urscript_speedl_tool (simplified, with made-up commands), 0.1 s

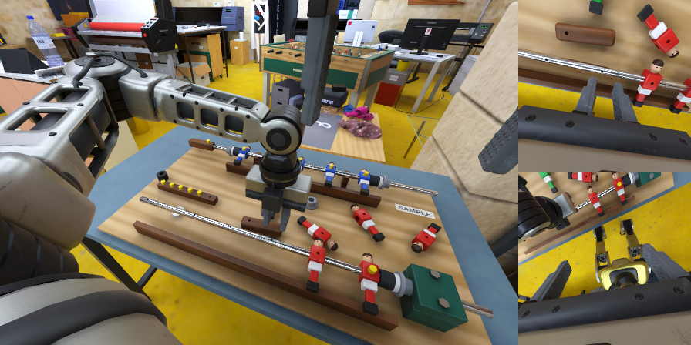R 96 65 134, 0 100 0, 84 0 -54, 110. L 34 346 261, -1 100 -5, 94 -1 -35, 26. Base. Head 33 39. Camera 482, 0 63 78, 100 0 0

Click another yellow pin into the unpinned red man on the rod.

right: speedl(in_tool([0.000, 0.000, 0.000, 0.00, 0.00, 0.00]), a=5)
right: rq_move(0)
left: speedl(in_tool([0.088, -0.238, -0.003, -0.03, 0.07, 0.01]), a=5)
left: rq_move(195)
set_base([0.000, 0.000, 0.00])
set_head([0.00, 0.00])
